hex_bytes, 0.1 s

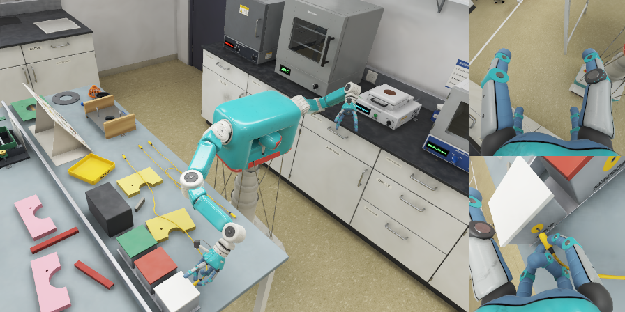R -33 1162 747, -55 68 -48, 50 73 46, 67, tips 0 -98 105, 10 0 124, 0 -17 79, -11 0 124. L 697 1025 1651, -18 62 -76, -91 -40 -11, 126, tips 0 73 123, 73 0 123, 0 -73 123, -73 0 123. Base. Camera 1214, 5 61 79, 100 -8 0

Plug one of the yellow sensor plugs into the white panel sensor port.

7FA7FC815800800800771800800800800800800800800800800800800800800800800800800000800800800800800800800800800800800800800800800
